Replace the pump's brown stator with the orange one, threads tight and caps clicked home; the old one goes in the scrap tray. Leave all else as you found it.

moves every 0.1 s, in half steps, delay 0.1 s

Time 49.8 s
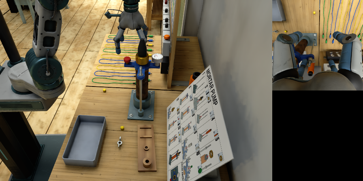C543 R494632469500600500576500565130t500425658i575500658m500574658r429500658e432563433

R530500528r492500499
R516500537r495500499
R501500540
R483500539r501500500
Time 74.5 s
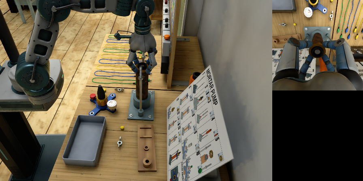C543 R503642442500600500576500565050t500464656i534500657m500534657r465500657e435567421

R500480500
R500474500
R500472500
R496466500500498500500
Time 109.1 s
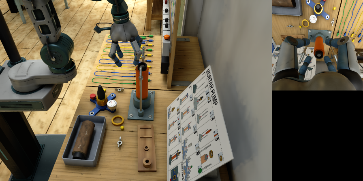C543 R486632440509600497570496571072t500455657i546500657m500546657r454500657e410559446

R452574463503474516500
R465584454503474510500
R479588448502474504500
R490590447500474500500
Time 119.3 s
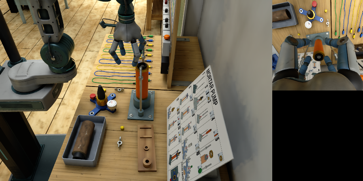C543 R486633444501600500587499550072t500454658i545500658m500546658r454500658e417558446

R408554494502528502500
R413562488500530502500e431514519
R421564487500528502500e440516522
R447548490500518502500
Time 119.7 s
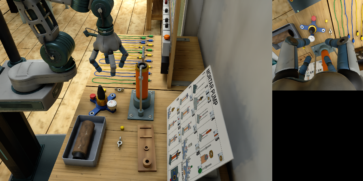C543 R465646443501600500596499528072t500454658i545500658m500546658r454500658e396562451

R472528494500510502500
R484518495500506502500
R486516497500504502500
R488516497500504500500e505498538
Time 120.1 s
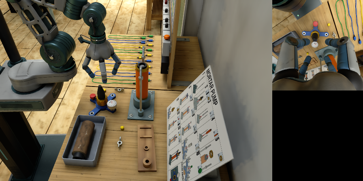C543 R460651442500600500597500523072t500454658i545500658m500546658r454500658e393563452

R488518497498506500500e515492579
R484518501e517490575
R484518499500504500500e513494549
R486522493500504500500e516492535
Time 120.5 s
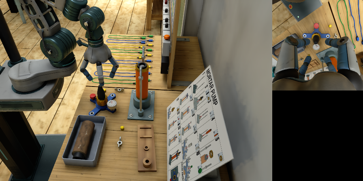C543 R457656441500600500598500519072t500454658i545500658m500546658r454500658e396561465

R488530497e524490530
R492526501e519490519
hold
hold
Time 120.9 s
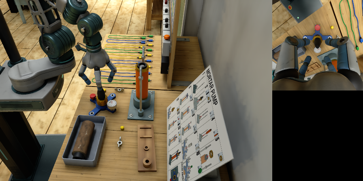C543 R455660441500600500598500518072t500454658i545500658m500546658r454500658e400560469

hold
R500518500e514496501
R498540500e534492500
R498568502e557490492
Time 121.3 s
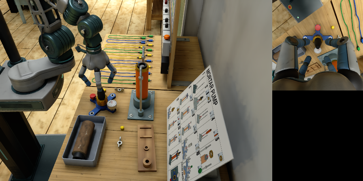C543 R455663441500600500598500518072t500454658i545500658m500546658r454500658e401559469

R500588502e574496477
R500594500e578508467
R500586500e570516467
R498562500e550516475
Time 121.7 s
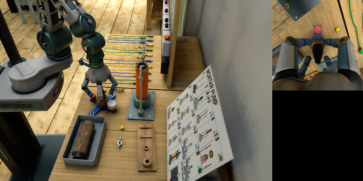C543 R455683441499600500598501518072t500454658i545500658m500546658r454500658e419560463

R498536500e527512486
R500516500
hold
hold
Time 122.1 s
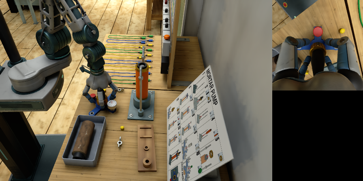C543 R455688441500600500598500518072t500454658i545500658m500546658r454500658e423562461

Rt500506500i494500500m500494500r506500500
hold
Rt500506500i494500500m500494500r506500500
Rt500506500i494500500m500494500r506500500
Rt500506500i494500500m500494500r506500500
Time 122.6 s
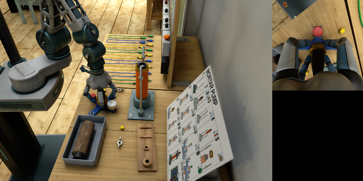C543 R455688441500600500598500518060t500461658i539500658m500540658r460500658e423562461

Rt500506500i494500500m500494500r506500500
Rt500506500i494500500m500494500r506500500
Rt500501500i494500500m500499500r506500500
Rt500507497i489500496m500489496r511500496
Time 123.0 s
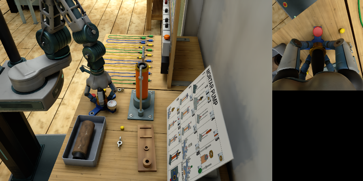C543 R455688441500600500598500518049t500467658i534500658m500535658r466500658e423562461

Rt500519491i471500486m500470486r528500486
Rt500530484i457500473m500456473r543500473
Rt500531483i454500470m500453470r546500470
hold
hold
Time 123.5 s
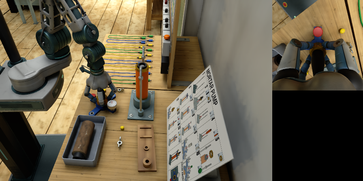C543 R455688441500600500598500518045t500470656i531500657m500533657r468500657e423562461

hold
Rm500453470
R502496498
hold
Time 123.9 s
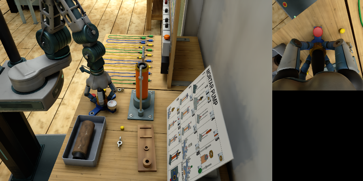C543 R455688441500600500598500518045t500470656i531500657m500533657r468500657e423562461

hold
hold
hold
R500488500
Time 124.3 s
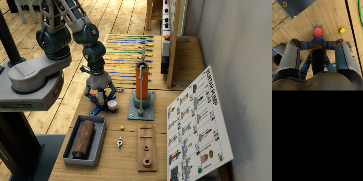C543 R455688441500600500598500518045t500470656i531500657m500533657r468500657e423562461

R500478500
R500462500500498500500
R500448500500496500500e454492535
R500424500500492500500e439494546
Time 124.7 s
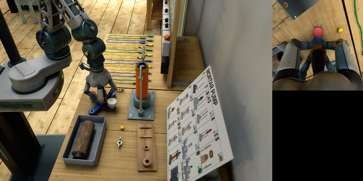C543 R456682441500600500598500519045t500470656i531500657m500534657r468500657e417560465

R498408500500486500500e435492546
R504398498498484500500
R510394499500482500500
R516390501500482500500
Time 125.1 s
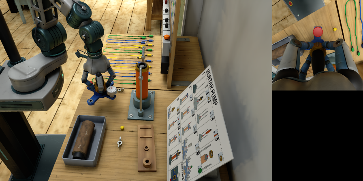C543 R456664441500600500596500529045t500470656i531500657m500533657r468500657e407559472

R520392499500482500500
R528394498500482500500t500529485i455501470m500453469r545501470
R538398497500482500500
R548402497500480498500
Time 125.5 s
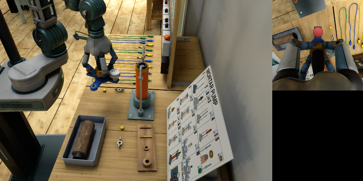C543 R462640441499600500590501543045t500470656i531500657m500533657r468500657e401558476

R556408498500480498500i455501470r545501470
R566414498500482500500i455501470r545501470
R574422499500482500500i455501470r545501470
R578432499500482498500i455501470r545501470
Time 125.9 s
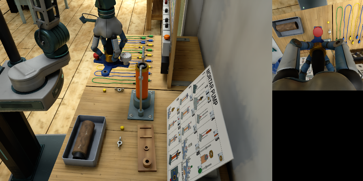C543 R475622441499600500583501555045t500470656i531500657m500533657r468500657e410558470

R580442501500484498500i455502470r545502470
R580458501500486498500i455502470r545502470
R578474501500486500500i455502470r545502470
R570486501i455502470r545502470e567522481
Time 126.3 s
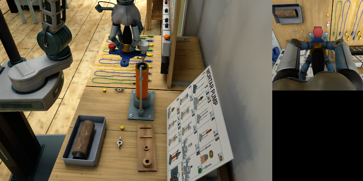C543 R492613441499600500577501564045t500470656i531500657m500533657r468500657e425561463

R562494502i455502470r546502470
R544500505i455502470r546502470
R528502502i455502469r546502469
R512500499i455502469r546502469
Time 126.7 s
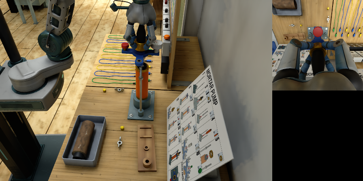C543 R502614442499600500576501565045t500470656i531500657m500533657r468500657e435564460

Ri455502470r546502470
Ri455502470r546502470
R498494500t500528486i455502470r546502470
R498494500500500498500i455502470r546502470
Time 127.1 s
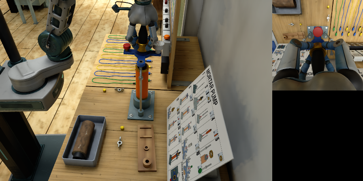C543 R503614442499600500576501565045t500470656i531500657m500533657r468500657e436565460

Ri455502470r546502470
Ri455502470r546502470
Ri455502470r546502469
R498496500i455502470r546502469
Ri455502470r546502469
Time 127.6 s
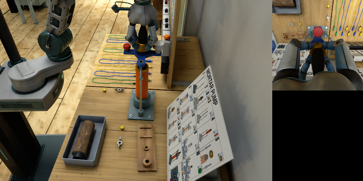C543 R503614442500600500576500565045t500470656i531500657m500533657r468500657e435564461

R498500500i455502470r546502469
R498504500i455503470r546503469
R498506500i455503470r546503469
R498504500i455503470r546503469
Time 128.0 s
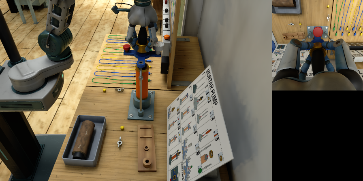C543 R503616442500600500576500565045t500470656i531500657m500533657r468500657e435564461

R498504500i455503470r546503469
R498506500i455503470r546503469
R500506500i455503470r546503469
R500506500i455503470r546503469
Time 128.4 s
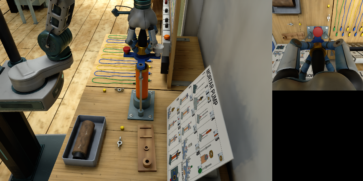C543 R503618442500600500576500565045t500470656i531500657m500533657r468500657e435564461

R498506500i455503470r546503469
R498504500i455503470r546503469
R498504500i455503469r546503469
R498506500i455503470m499452468r546503469
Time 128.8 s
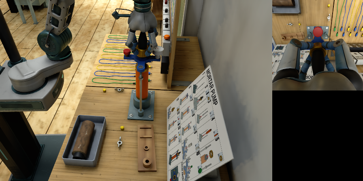C543 R503621442500600500576500565045t500470656i531500657m500533657r468500657e434564462

R498506500i455503470m499452468r546503469
R498504500i455503470r546503469
R500504500i455503470r546503469
R500506500i455503470m499452468r546503469
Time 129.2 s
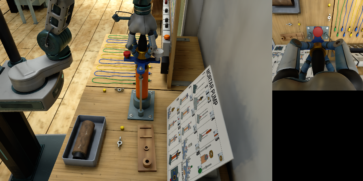C543 R503623442500600500576500565045t500470656i531500657m500533657r468500657e434565462

R498506500t500527487i455503470m499452468r546503469
R498504500i455503470m499452468r546503469
R498504500i455503470m499452468r546503469
R498506500i455503470m499452468r546503469
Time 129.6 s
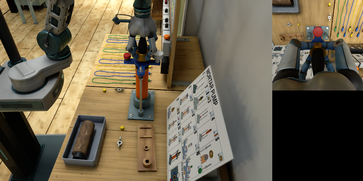C543 R503626442500600500576500565045t500470656i531500657m500533657r468500657e434565462

R498506500i455503470m499452468r546503469e496494498
R500504500i455503470m499452468r546503469e496494496
R500504498i455503470m499452468r546503469
R498506500i455503470m499452468r546503469
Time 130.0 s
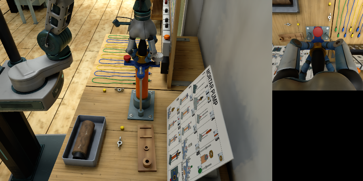C543 R503628442500600500576500565045t500470656i531500657m500533657r468500657e434564462

R498504500i455503470m499452468r546503469
R498502500i455503470m499452468r546503469
Ri455503470m499452468r546503469
Ri455503469m499452468r546503468
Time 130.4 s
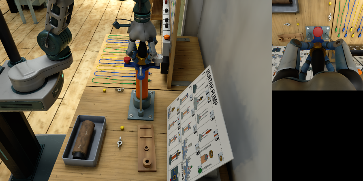C543 R503630442500600500576500565045t500470656i531500657m500533657r468500657e434564462

Ri455503469m499452468r546503468
Ri455503469m499453468r546503468
R500496500500504500500i455503469m499453468r546503468
R500500500500510500500t500524489i458503474m499456473r543503473
R500498500t500511496i479502491m500478491r521502491
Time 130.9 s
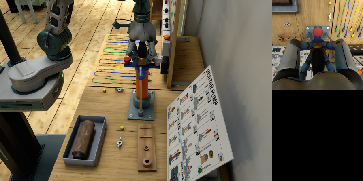C543 R503630442500600500577500564045t500470656i531500657m500533657r468500657e433564462

R500498500500504502500t500499500i501500500m500501500r499500500
Rt500498500i503500500m500503500r497500500
Rt500496500i504500500m500504500r496500500
Rt500488500i512500500m500511500r488500500
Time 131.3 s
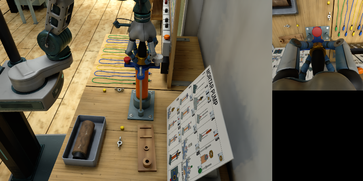C543 R503630442500600500579500561051t500467657i535500658m500536658r465500658e434564462

Rt500487500m500511500
Rt500492501i508500500m500506500r493500500
hold
hold
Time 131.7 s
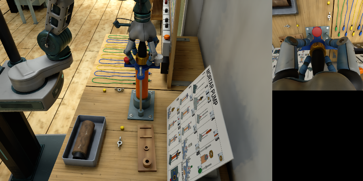C543 R503630442500600500579500561072t500455657i545500658m500546658r455500658e434564462

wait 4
R498500500
hold
hold
hold
R500484500
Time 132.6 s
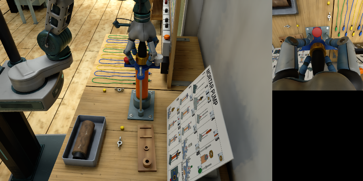C543 R502630442500600500579500561072t500455658i546500658m500546658r455500658e434564462

R500464500
R500438498
R500420496t500507500i493500500m500493500r506500500
R501418488t500513500i487500500m500487500r512500500
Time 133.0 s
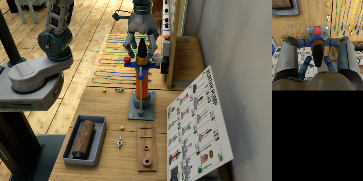C543 R502620442500600500579500561071t500455658i546500658m500545658r455500658e434564461

R500428472500500500500t500513500i487500500m500487500r512500500
R498448444500498500500t500513500i487500500m500487500r513500500
R496470418t500506500i492500500m500492500r511500500
R493496403t500506500i494500500m500494500r506500500
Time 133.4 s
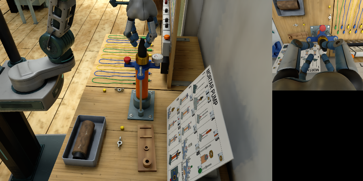C543 R502606433500600500579500562040t500471658i530500658m500530658r469500658e436564456

R489518401t500502499i498500499m500498499r502500499
R484542411500498500500t500508497i490500496m500490496r508500496
R477562420t500501500i499500500m500499500r501500500
R474578434t500505499i493500498m500493498r507500498
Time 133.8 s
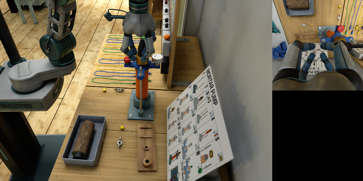C543 R498614411500600500578500563025t500478656i523500656m500523656r477500656e437564446

R474586444t500508497i488500495m500488495r513500495
R473592454500498500500t500498500i502500501m500502501r498500501
R471594458t500494502
R471596462498498500500
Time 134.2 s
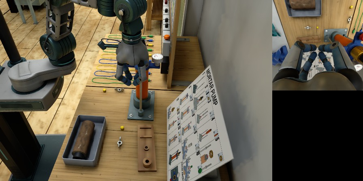C543 R493631402499600501577500563020t500480656i519500655m500519655r481500655e436564444

R470596464
R472596466
R472596464498498500500
R472598464
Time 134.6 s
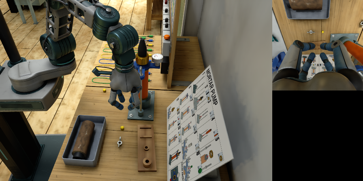C543 R487652394500600501577500564030t500475658i524500657m500524657r476500657e436565440

R470596464
R472592468
R476586472
R485566481
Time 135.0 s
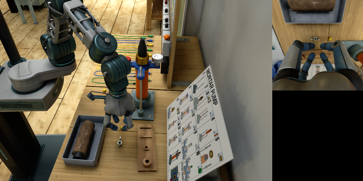C543 R481674386499600500576500565030t500475658i525500657m500524657r476500657e440570430

R493544489
R496522496
hold
hold
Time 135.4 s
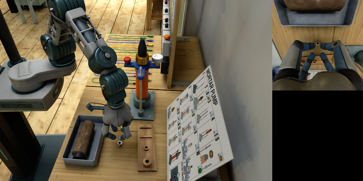C543 R480681384500600500576500565030t500475658i525500657m500524657r476500657e442572427

hold
R500518502500498500500
R500538502500496500500
R500560500
R500568500500498498500
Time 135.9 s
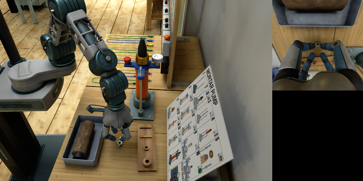C543 R480684385499600500576500566030t500475658i525500657m500524657r476500657e443574426

R500558500e513530485
R500536500
R500516502
hold
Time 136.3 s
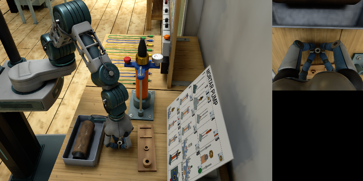C543 R480696385500600500575500566030t500475658i525500657m500524657r476500657e446580422

Rt500504500i496500500m500496500r504500500
hold
Rt500505500i496500500m500496500r504500500
Rt500505500i496500500m500496500r504500500
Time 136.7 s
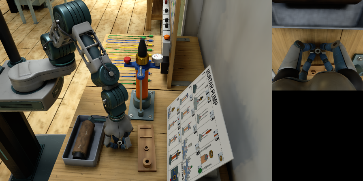C543 R480696384500600500575500566024t500479657i522500657m500521657r479500657e446580422

Rt500505500i496500500m500496500r504500500
Rt500505500i496500500m500496500r504500500
Rt500499500i496500500m500501500r504500500
Rt500501499i499500499m500498499r501500499
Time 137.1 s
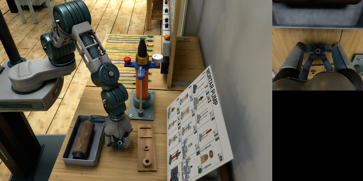C543 R480696384500600500575500566018t500482658i518500658m500519658r482500658e446580422

Rt500506497i491500496m500491496r508500496
Rt500512494i484500491m500483491r516500491
Rt500514493i480500489m500479489r520500489
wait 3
R500486500
R500468500
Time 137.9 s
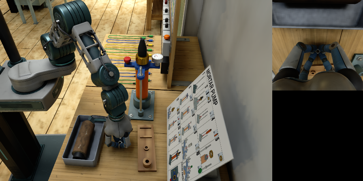C543 R480696385500600500575500566014t500484656i517500656m500517657r484500656e446579423

R504440504500498500500
R507418513500496502500
R515406521500494502500
R520404529500492500500
